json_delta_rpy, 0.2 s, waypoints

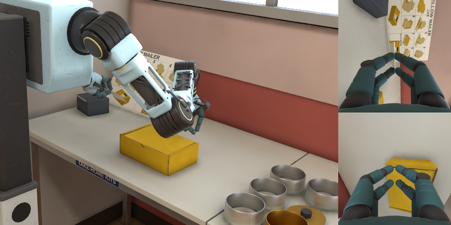R 517 -176 934, 24 0 -97, -97 2 -24, 3, tips 18 -10 131, 19 10 131, -19 10 131, -19 -10 131. L 511 268 970, 87 15 -47, 48 -5 88, 0, tips 19 6 131, 19 -7 131, -19 -6 131, -19 8 131. Base. Camera -642 -1048 1520, 72 60 -35, 66 -75 6

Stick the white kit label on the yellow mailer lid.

{"right": {"position": {"x": 0.0, "y": -0.1, "z": -0.1}, "rotation": {"roll": 0.1, "pitch": 0.0, "yaw": 0.0}, "thumb": {"thumb_x": 0.0, "thumb_y": 0.0, "thumb_z": -0.2}, "index": {"index_x": 0.0, "index_y": 0.4, "index_z": 0.1}, "middle": {"middle_x": 0.0, "middle_y": -0.1, "middle_z": 0.0}, "ring": {"ring_x": 0.0, "ring_y": 0.5, "ring_z": -0.5}}, "left": {"position": {"x": -13.1, "y": -71.6, "z": 2.3}, "rotation": {"roll": -0.3, "pitch": -0.4, "yaw": 2.0}, "thumb": {"thumb_x": 0.0, "thumb_y": -3.5, "thumb_z": -1.4}, "index": {"index_x": 0.0, "index_y": 6.0, "index_z": -3.0}, "middle": {"middle_x": 0.0, "middle_y": 4.0, "middle_z": -2.0}, "ring": {"ring_x": 0.0, "ring_y": -2.6, "ring_z": -1.2}}, "base": {"forward": 0.0, "left": -0.1, "turn_left": 0.0}}
